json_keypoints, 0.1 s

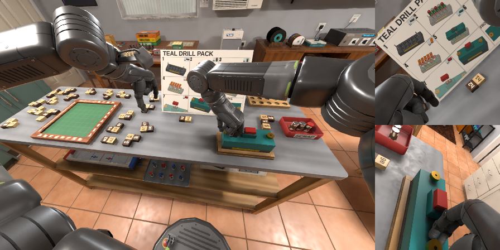R 465 -8 56, 0 0 -100, -19 -98 0, 24, tips 14 26 124, 23 65 125, 6 65 125, -10 43 56, -22 42 51. L 420 262 170, 0 0 -100, -100 0 0, 39, tips 15 -9 124, 15 -83 125, 7 -43 74, -10 -40 66, -22 -39 60. Base. Head 18 40. Camera 134 29 417, 64 24 -73, 31 -95 -4
{"right": {"points": [465.2, -7.5, 176.3, 469.5, 13.9, 56.3, 461.2, -29.1, 56.3], "thumb": [13.8, 26.1, 124.1], "index": [23.4, 65.3, 125.2], "middle": [6.2, 64.5, 125.5], "ring": [-9.7, 43.4, 55.6], "little": [-22.0, 41.9, 50.9]}, "left": {"points": [420.8, 262.3, 290.0, 391.0, 262.4, 170.1, 449.8, 262.3, 169.9], "thumb": [14.9, -9.5, 124.5], "index": [15.0, -83.5, 125.2], "middle": [6.6, -43.1, 73.6], "ring": [-10.2, -40.1, 65.8], "little": [-21.6, -38.6, 59.8]}, "base": [0.0, 0.0, 0.000], "head": [0.314, 0.700]}

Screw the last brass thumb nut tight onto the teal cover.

{"right": {"points": [464.7, -7.1, 177.4, 461.5, 18.9, 57.3, 468.0, -33.5, 57.4], "thumb": [14.8, 23.1, 124.1], "index": [23.2, 70.2, 125.2], "middle": [6.1, 72.4, 125.5], "ring": [-9.7, 41.4, 61.6], "little": [-21.0, 39.9, 55.9]}, "left": {"points": [420.9, 262.3, 290.7, 391.0, 262.4, 170.8, 450.2, 262.3, 170.7], "thumb": [14.9, -9.9, 124.5], "index": [15.0, -82.9, 125.2], "middle": [6.6, -43.6, 73.4], "ring": [-10.3, -40.1, 65.7], "little": [-21.4, -38.6, 59.9]}, "base": [0.1, 0.0, 0.000]}
